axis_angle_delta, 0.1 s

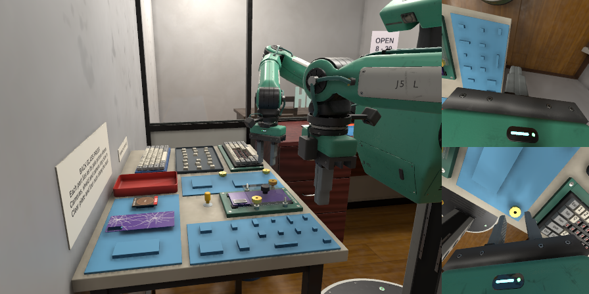R 415 -211 53, 1 0 -100, 72 -69 0, 35. L 447 256 137, 1 0 -100, -2 100 0, 0. Base. Camera 692 735 377, -12 -95 -27, -99 13 -1

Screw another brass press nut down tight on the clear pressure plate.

right position: 0.0 0.0 -1.3; rotation: -0.58 0.52 0.63 0.6
left position: 0.0 0.0 0.0; gripper: 0.0
base: 0.0 0.0 0.0
